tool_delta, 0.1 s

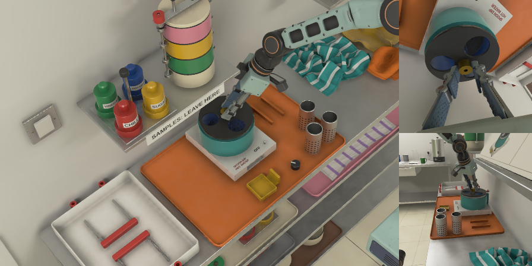R -13 1307 1120, -50 87 -2, -3 -4 -100, 29. Base. Camera 1474, -6 78 62, 100 7 0

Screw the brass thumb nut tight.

R499502500515498537498 B500500500
